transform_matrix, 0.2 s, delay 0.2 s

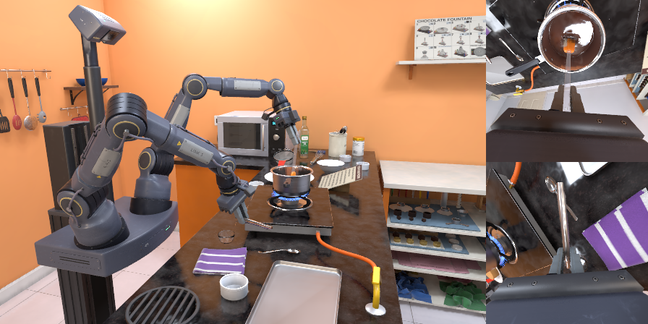R 476 34 974, 17 39 -91, -35 -84 -42, 12. L 592 361 1175, 43 -16 -89, 36 93 0, 11. Base. Camera 815 -1003 1430, -30 92 -24, 95 30 -1
right matrix: 0.922 -0.350 0.165 0.476 -0.387 -0.836 0.388 0.034 0.002 -0.422 -0.907 0.974; gripper: 0.012
left matrix: -0.826 0.364 0.431 0.592 0.324 0.931 -0.165 0.361 -0.462 0.004 -0.887 1.175; gripper: 0.011
base: 0.000 0.000 0.000

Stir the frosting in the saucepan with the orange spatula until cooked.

right matrix: 0.922 -0.350 0.165 0.477 -0.387 -0.836 0.388 0.034 0.002 -0.422 -0.907 0.974; gripper: 0.000
left matrix: -0.826 0.365 0.431 0.609 0.325 0.931 -0.167 0.395 -0.462 0.002 -0.887 1.174; gripper: 0.000
